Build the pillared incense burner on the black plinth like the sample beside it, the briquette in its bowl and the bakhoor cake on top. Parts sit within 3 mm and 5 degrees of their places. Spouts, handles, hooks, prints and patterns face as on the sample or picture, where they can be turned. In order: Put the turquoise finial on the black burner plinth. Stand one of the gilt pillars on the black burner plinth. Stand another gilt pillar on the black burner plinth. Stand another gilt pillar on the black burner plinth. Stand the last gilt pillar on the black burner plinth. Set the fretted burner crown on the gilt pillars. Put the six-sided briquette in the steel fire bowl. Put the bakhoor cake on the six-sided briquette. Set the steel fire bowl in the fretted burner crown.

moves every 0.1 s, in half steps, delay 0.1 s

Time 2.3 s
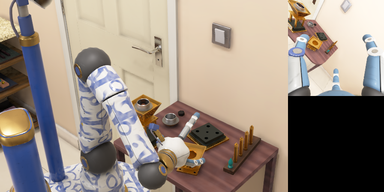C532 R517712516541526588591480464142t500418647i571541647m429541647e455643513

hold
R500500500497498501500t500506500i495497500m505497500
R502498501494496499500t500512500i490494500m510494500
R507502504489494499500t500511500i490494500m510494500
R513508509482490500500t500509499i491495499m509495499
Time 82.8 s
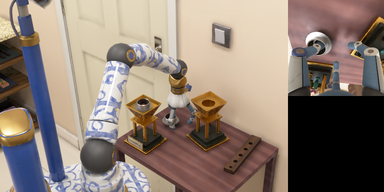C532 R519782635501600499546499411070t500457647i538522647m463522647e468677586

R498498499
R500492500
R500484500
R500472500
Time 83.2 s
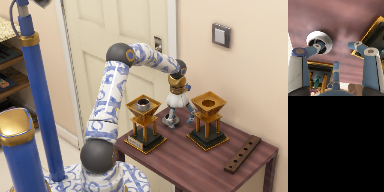C532 R518781635501600499546499411070t500457647i538522647m463522647e467676586

R500468500
R501474498
R501484498
R500492500
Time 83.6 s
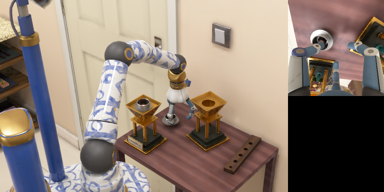C532 R518776635501600499546499411070t500457647i538522647m463522647e467674584

hold
hold
R499492502t500501500i499500500m501499500
R495486506t500503500i497498500m503498500
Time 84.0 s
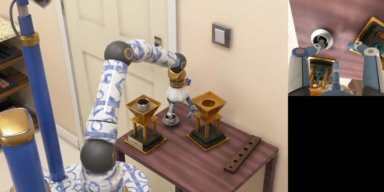C532 R518775635501600499546499411070t500457647i538522647m463522647e466673584

R484486519
R473492531t500499500i499500500m500499500
R471504539t500499500m499500500
R474514538t500499500
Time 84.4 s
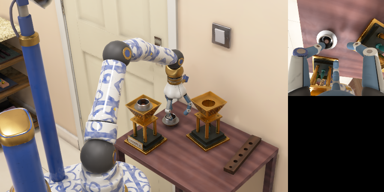C532 R515772639501600499546499411066t500459647i535520647m465520647e465674585

R482520527502502501500i501500500
R491518513
R496510503
hold
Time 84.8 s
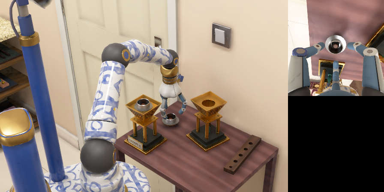C532 R511776645501600500546499411067t500458647i536521647m464520647e464677588

R500500500
hold
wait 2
R500506500
R500514500
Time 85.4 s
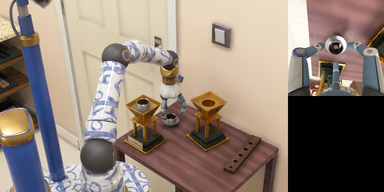C532 R511776645501600500545500411067t500458647i536521647m464520647e464677588

R500522500
R500524500t500503500i498499500m503499500
R500522500t500509500i493496500m507496500
R500516500t500512500i490494500m511494500
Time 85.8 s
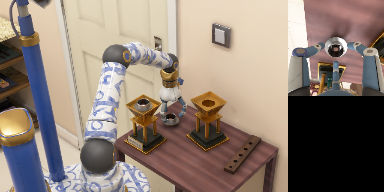C532 R511781645501600500545500411066t500459647i536521647m464520647e464679589

R501508498t500512500i489494500m511494500
Rt500503499i497498499m503498499
Rt500506497i493496497m507496497
Rt500511495i487492494m514492494
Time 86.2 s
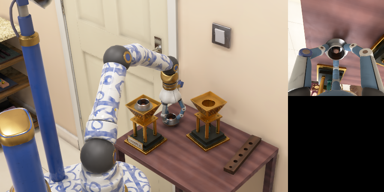C532 R511783645501600500545500411046t500470647i528516647m473516647e464680590

R500500500t500513496i484491494m516491494
Rm515491494
hold
hold
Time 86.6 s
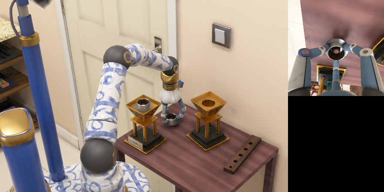C532 R511783645501600500545500411044t500471646i527515646m474515646e465680590

R500486500500498500500
R501470498
R505448496500494500500
R512430495500492500500
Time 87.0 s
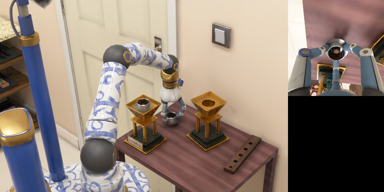C532 R511780645501600500546500411044t500471646i527515646m474515646e464679589

R518420491500492500500
R524418488500492500500
R531418484500492500500
R533420483500492500500
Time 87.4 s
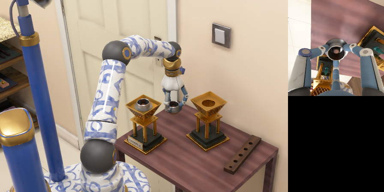C532 R514764643501600500552500414044t500471646i527515646m474515646e465672583

R534422481500494500500
R537422481500494500500
R541426476500492500500
R545432474499488502500
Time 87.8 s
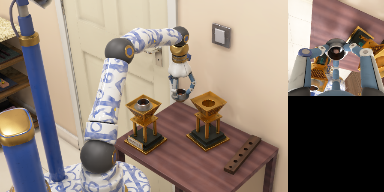C532 R522747639501600501556500417044t500471646i527515646m474515646e468668578

R551438466497484501500
R555450458498480499500
R557472450500476500500
R558492444500472500500e523496482
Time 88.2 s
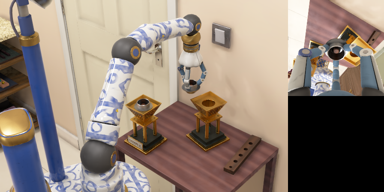C532 R533734632501600500565499424044t500471646i527515646m474515646e474666574

R556510443500470500500
R551518448500470500500
R535520462500474500500
R521518477498482499500
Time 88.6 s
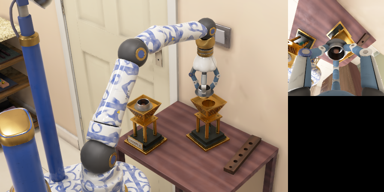C532 R544735620500600500580500440044t500471646i527515646m474515646e480666570

R507510490499492497500
hold
hold
hold
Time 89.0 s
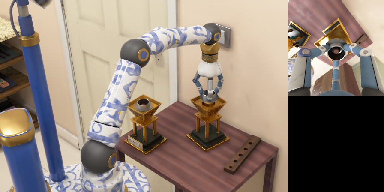C532 R547737617501600499585499447044t500471646i527515646m474515646e481665569

R499502502
R499506502
R497510501
R498510499
R498510499
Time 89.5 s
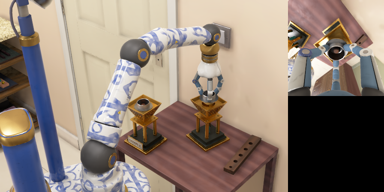C532 R547739617501600499585499447044t500471646i527515646m474515646e481666570

R500512500
R500514500
R500514500
R500514500
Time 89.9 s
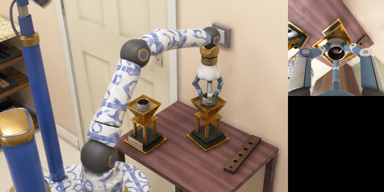C532 R547741617501600499585499447044t500471646i527515646m474515646e481666570

R500512500
R500508500
hold
hold
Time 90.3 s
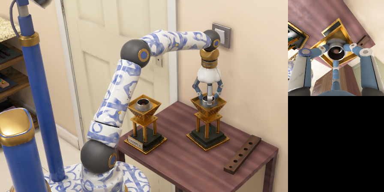C532 R547744617501600499585499447044t500471646i527515646m474515646e481666570

R500498500501500503500t500509497i489493496m511493496
Rt500503499i496498499m504498499
R500496500500500500500t500499500i501500500m499500500
R500494500t500499500i501501500m499501500
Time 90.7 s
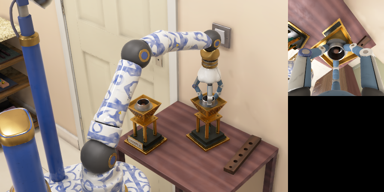C532 R547744618500600500585500447045t500471646i527515646m474515646e481667570

Rt500498500i501501500m499501500
R501498498t500498500i502501500m498501500
Rt500494500i505503500m495503500
Rt500494500m495503500
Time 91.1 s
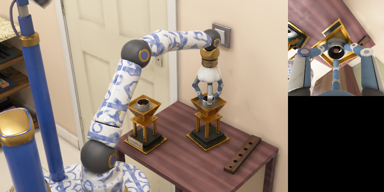C532 R547743618500600500585500447049t500468646i529517646m472516646e481666570

Rt500495500
Rm498501500
R500498500501500498500
R498490499505500494500
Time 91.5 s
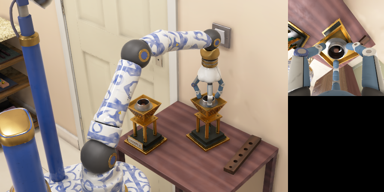C532 R547743617500600500585500447061t500462646i533519646m467519646e481666570

R496480495513500488500
R489468490517500484500
R483460485520500479500
R474454476523500478500
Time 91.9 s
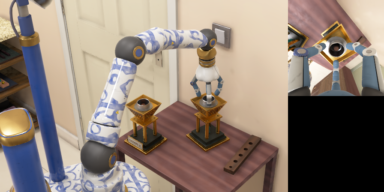C532 R546739617508599508584497447061t500461646i534519646m467519646e476660565

R469452468523500478500
R467450468523500478500
R469452468523500478500
R472456468521500477500
